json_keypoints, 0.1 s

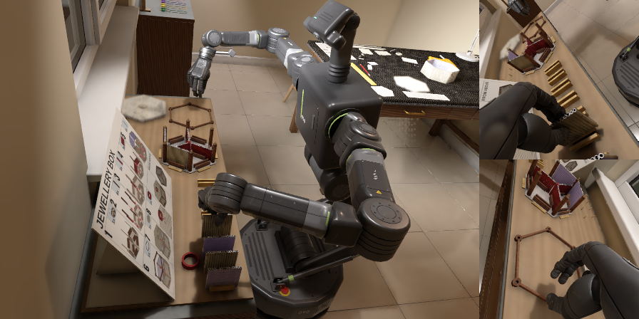R 425 -397 85, 0 0 -100, 50 87 0, 21, tips 15 29 124, 24 65 125, 6 65 125, -10 41 66, -21 39 60. L 439 314 91, 1 0 -100, -2 100 0, 2, tips 14 -39 125, 24 -56 125, 7 -56 126, -10 -41 59, -21 -40 54. Base. Camera 585 922 775, -22 -76 -61, -98 17 14
{"right": {"points": [425.2, -397.2, 204.7, 414.9, -415.0, 84.8, 435.4, -379.6, 84.7], "thumb": [14.8, 29.0, 124.1], "index": [23.7, 65.2, 125.4], "middle": [6.5, 64.6, 125.3], "ring": [-9.9, 40.5, 66.0], "little": [-21.1, 39.0, 59.6]}, "left": {"points": [438.0, 314.4, 211.1, 438.7, 325.4, 91.1, 439.0, 303.2, 91.2], "thumb": [14.4, -38.9, 124.5], "index": [23.7, -56.1, 125.4], "middle": [6.9, -56.2, 125.6], "ring": [-9.7, -41.1, 59.1], "little": [-21.3, -40.2, 53.7]}, "base": [0.0, 0.0, 0.000]}

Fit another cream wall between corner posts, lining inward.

{"right": {"points": [425.1, -397.5, 204.8, 414.7, -415.4, 84.8, 435.3, -379.8, 84.8], "thumb": [14.8, 28.5, 123.8], "index": [23.5, 65.1, 125.3], "ring": [-10.0, 41.0, 65.5], "little": [-20.8, 39.1, 59.6]}, "left": {"points": [438.8, 270.0, 224.0, 438.8, 280.0, 104.0, 440.5, 260.0, 104.1], "thumb": [15.4, -47.5, 121.7], "index": [22.9, -52.6, 124.1], "middle": [6.5, -52.6, 124.1], "ring": [-9.8, -41.7, 58.4], "little": [-20.9, -40.2, 53.7]}, "base": [0.0, 0.1, 0.000]}
